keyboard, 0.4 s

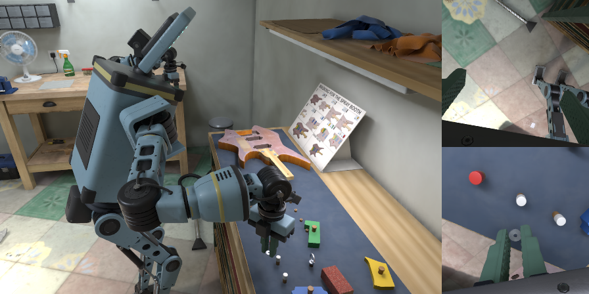R 119 630 611, 1 100 -1, 75 -1 -66, 14. L -270 520 1644, 1 100 1, 50 0 -87, 110. Base. Camera 711, -1 46 89, 100 2 0

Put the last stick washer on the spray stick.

R> d13 w93 e1 x14
